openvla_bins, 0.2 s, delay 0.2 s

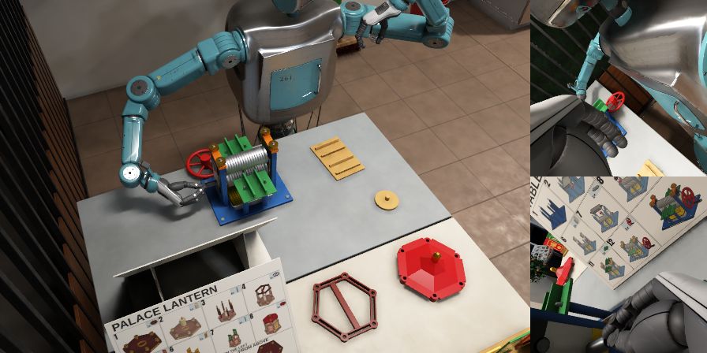R -201 31 1472, 91 -32 26, 35 93 -11, 0, tips 13 50 122, 22 53 125, 3 53 127. L 341 -439 1514, 0 65 76, 97 -18 15, 38, tips 15 -20 124, 21 -74 125, 4 -73 125. Base. Camera 1246, 0 -65 -76

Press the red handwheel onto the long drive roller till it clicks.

129 128 128 128 128 128 0 128 128 129 128 128 128 128 128 128 128 128 128 128 128 128 102 128 128 128 128 128 128 128 128 128 128 128 128
